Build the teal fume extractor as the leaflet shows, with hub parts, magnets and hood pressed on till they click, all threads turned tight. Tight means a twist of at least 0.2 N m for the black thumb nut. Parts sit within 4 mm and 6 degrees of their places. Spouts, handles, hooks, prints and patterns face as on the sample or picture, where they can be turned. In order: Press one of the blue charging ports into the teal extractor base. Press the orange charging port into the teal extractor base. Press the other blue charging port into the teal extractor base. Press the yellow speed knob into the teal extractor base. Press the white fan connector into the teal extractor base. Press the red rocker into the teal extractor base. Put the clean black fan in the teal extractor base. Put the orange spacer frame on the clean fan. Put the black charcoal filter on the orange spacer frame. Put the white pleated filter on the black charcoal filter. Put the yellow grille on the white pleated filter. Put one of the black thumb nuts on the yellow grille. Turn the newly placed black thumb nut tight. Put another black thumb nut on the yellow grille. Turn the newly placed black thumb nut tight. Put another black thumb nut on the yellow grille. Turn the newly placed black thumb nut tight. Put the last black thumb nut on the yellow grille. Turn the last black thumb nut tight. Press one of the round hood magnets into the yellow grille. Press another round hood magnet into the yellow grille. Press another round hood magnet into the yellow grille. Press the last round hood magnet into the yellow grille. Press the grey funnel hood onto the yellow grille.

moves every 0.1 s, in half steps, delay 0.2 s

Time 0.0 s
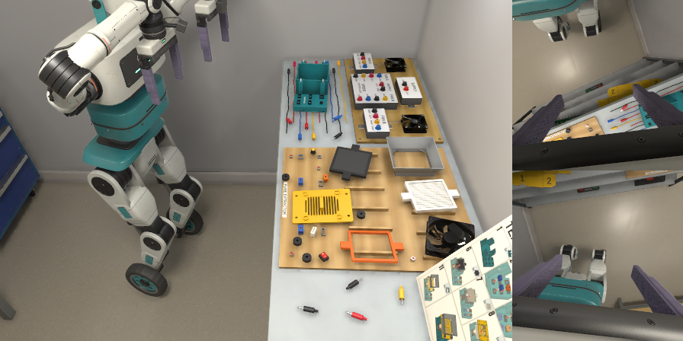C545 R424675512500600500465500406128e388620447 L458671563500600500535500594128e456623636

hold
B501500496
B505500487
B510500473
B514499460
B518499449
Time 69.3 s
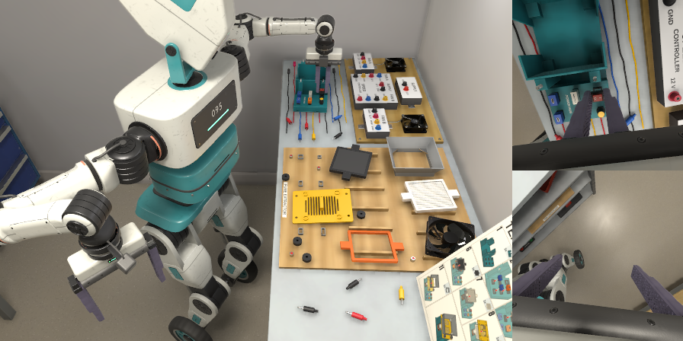C545 R424699356500600500421500439128e357661375 L550739598500600500599500485022e476675610

L501522498484500502500
L502520499
L500520500
L499528498
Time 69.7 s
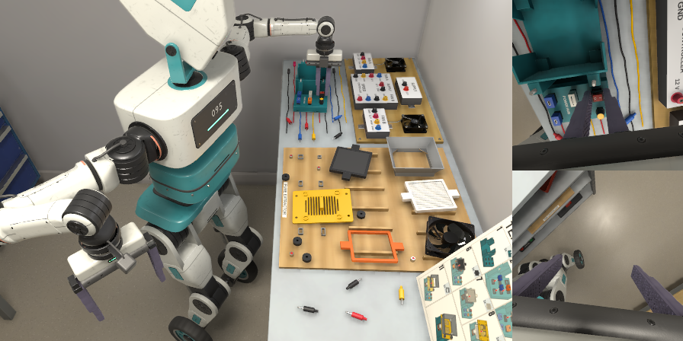C545 R424699356500600500421500439128e357661375 L551743598498600490599500485022e477676610

L499534496
L499534498
L499536498
hold
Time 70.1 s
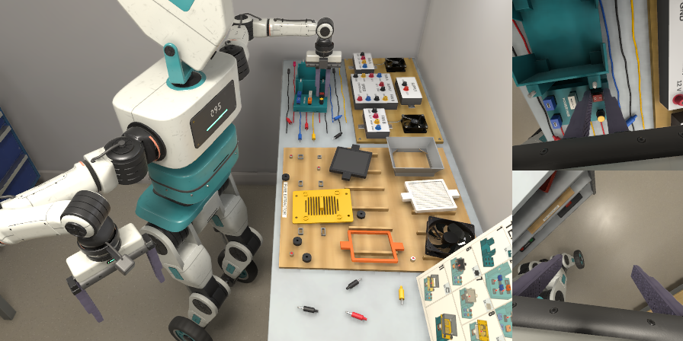C545 R423700356500600500421501439128e357660375 L551744598499600491599499485022e477676610

hold
hold
L499522498
L499512498e496510499
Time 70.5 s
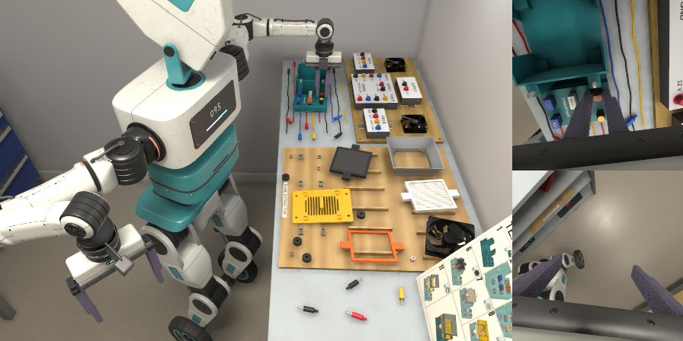C545 R423700356500600500421501439128e357661375 L551744598499600491599499485022e477676610

L499502498
L499496498
L499494498
hold
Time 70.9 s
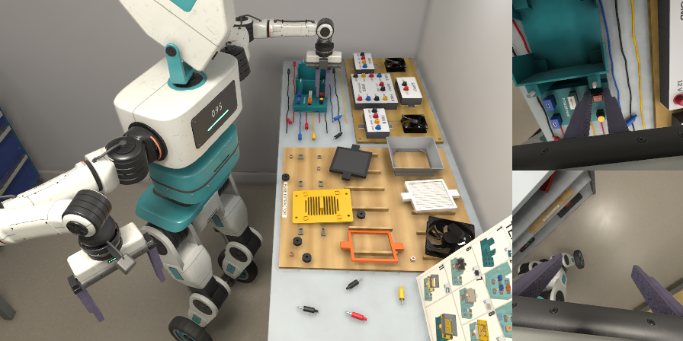C545 R424700356500600500421500439128e357661375 L551744597499600491599500485022e476677610

hold
hold
L501498498498500501511
L501502498
hold
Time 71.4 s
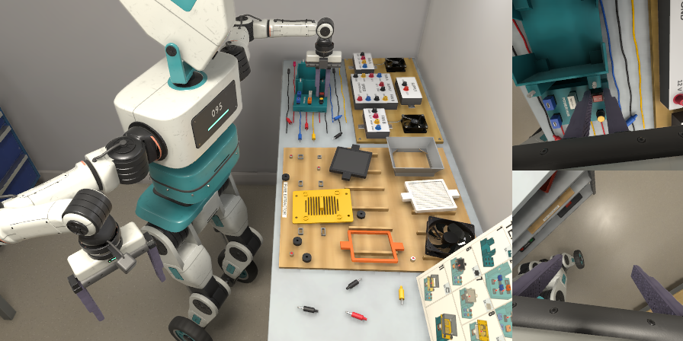C545 R424699356500600500421500439128e357661375 L550744597499600491599500485022e476677610

hold
hold
hold
hold
hold
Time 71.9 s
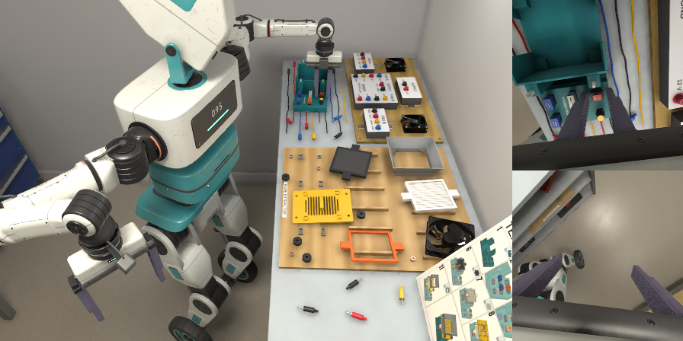C545 R424699356500600500421500439128e357661375 L551744597499599490599500485033e477677610

L500488500
L501472498500498500500
L514456484500488500500
L533448468500476500540
L554460446498462501540
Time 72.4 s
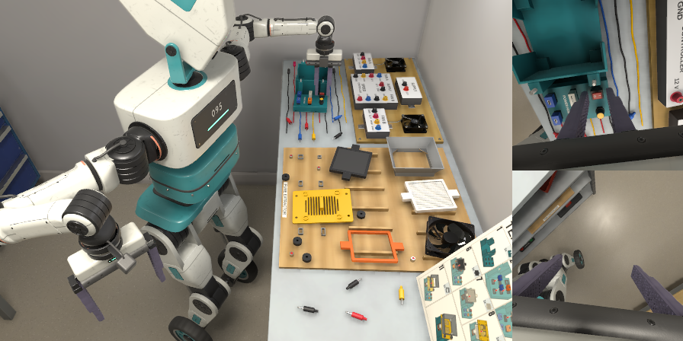C545 R424699356500600500421500439128e357661375 L551741597499599490599500486033e477676610

L571478426496450501540e570490491
L580486420496444501540e577490485
L580486420498442499540
L580486420497442497540
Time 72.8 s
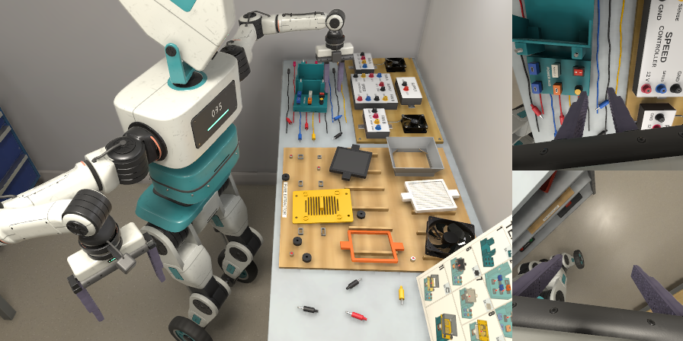C545 R424700356500600500421500439128e357661375 L562733586502599489599500513047e487674609

L576488423497444497540
L573488428498448499500
L565492436498452499500
L542504457497468497500
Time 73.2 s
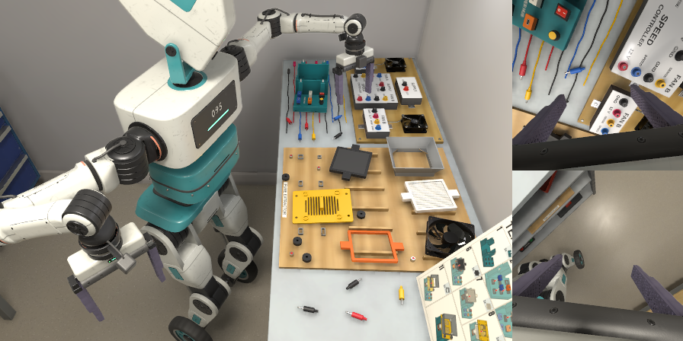C545 R424699356500600500421500439128e357661375 L579730568507599489585500553128e504670603

L519516480498484499500
L507514494
L501504498499500498500
hold
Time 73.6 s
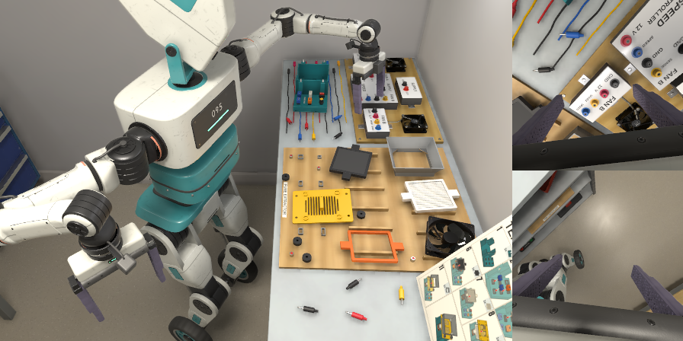C545 R424699356500600500421500439128e357661375 L589730559511599490569500573127e514667598

hold
B500500499
B500500492
B500500479
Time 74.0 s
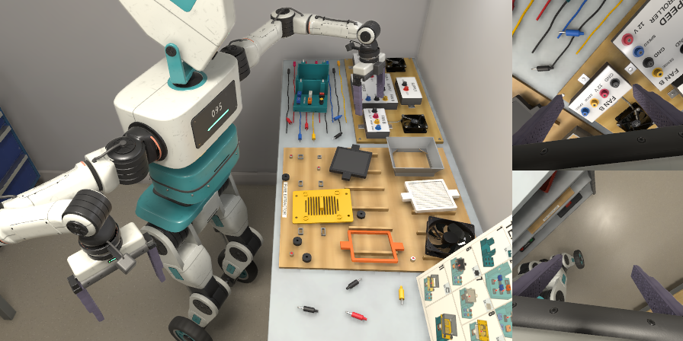C545 R424699356500600500421500439128e357661375 L589731558511599489569500573127e514667598

L501500498 B500500465
R498500499 B500500452
B500500441
R498500501 L499500498 B500500434
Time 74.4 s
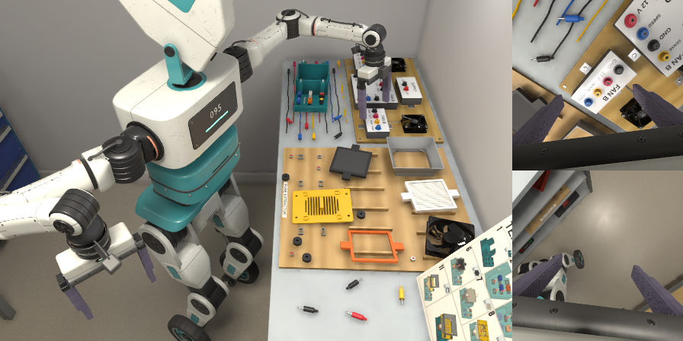C545 R416699357500600500417500444128e351661379 L593731549511599489573500568127e520667593

B500500429
B500500428
B500500429
B500500435
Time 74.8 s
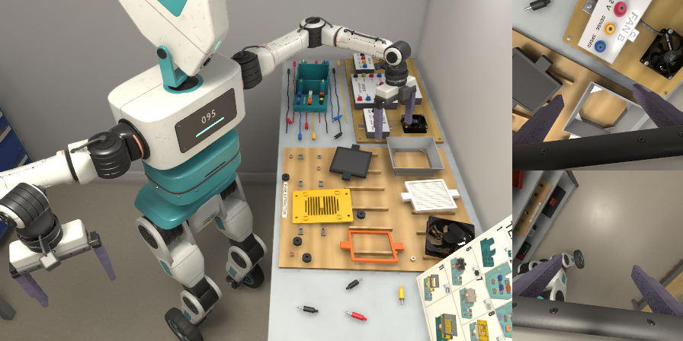C545 R391699363500600500408500461128e331661398 L602731516508599487585500553127e540667574

B500500443
B500500453
L501500502 B500500466
B500500481
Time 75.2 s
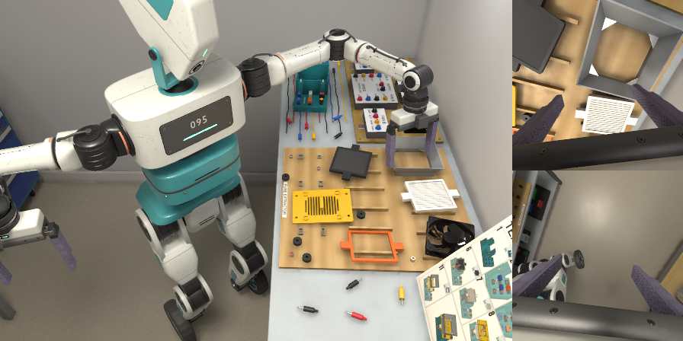C545 R367699373500600500402500480128e316661420 L605731482505599486594500535127e555667551

R502500499 L501500502
L501500504
hold
R500500500 L500500500
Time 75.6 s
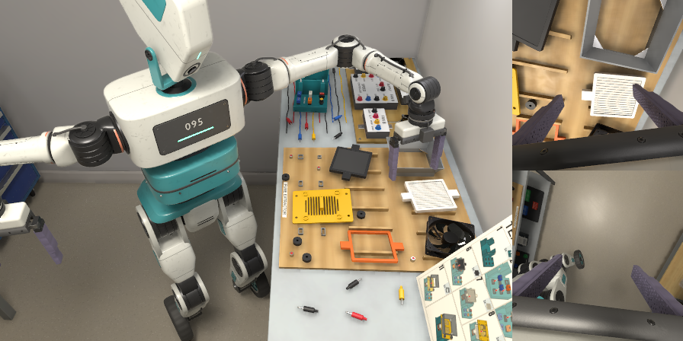C545 R360699378500600500401500487128e311661428 L604731470505599485596500528127e559667542

hold
hold
L503500489500494500500
L508500475500486500500
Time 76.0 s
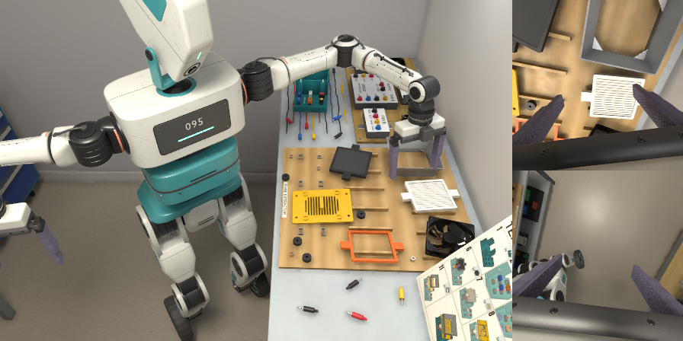C545 R360699378500600500401500486128e312661427 L604731471505599485596500529127e559667543

L514500453498476501500
L519500433498466499500
L522498415498456499500
L526498406498450499500
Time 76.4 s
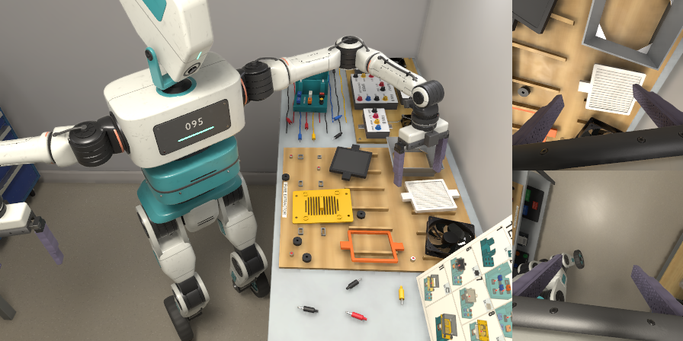C545 R360699378500600500401500486128e312661427 L606731463506599485591500541127e561666538

L527500403497448497500
L527500403497448497500e516484400
L528498405499450496500
L528496405499450496500
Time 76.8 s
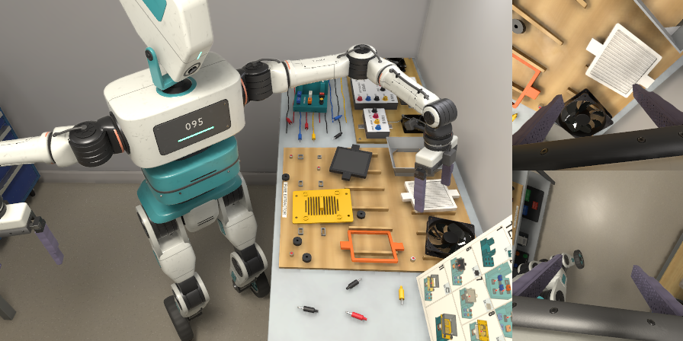C545 R360699378500600500401500486128e312661427 L612731443513598487569500572127e567664520

L522502413497454497500
L520506428497460497500
L512512455499476498500
L507516479499490498500
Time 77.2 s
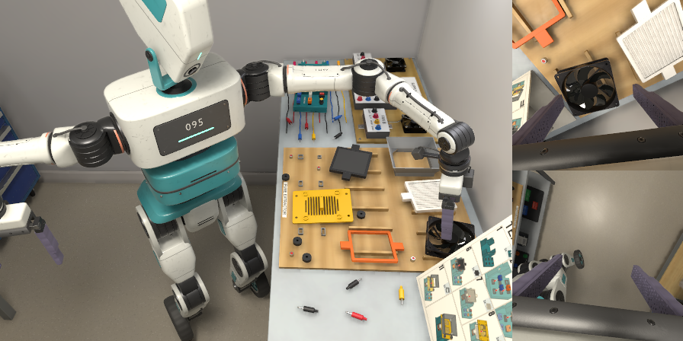C545 R360699378500600500401500486128e312661427 L617731423518598492539500592127e567662496

L503512495
L502506499
hold
L500500500
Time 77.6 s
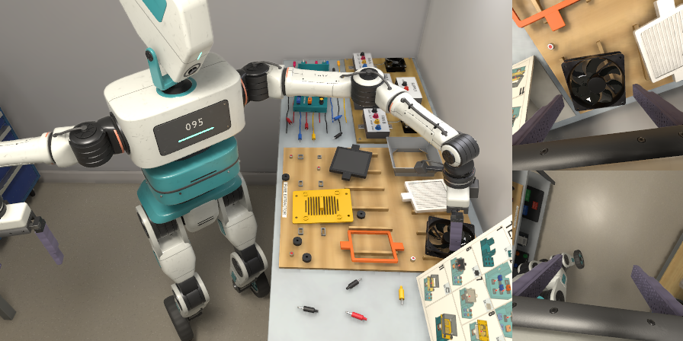C545 R360699378500600500401500486128e312661427 L618733419519598494532500595127e565664487

L500502500
L500514500
L498530501
L498544501
L498548501
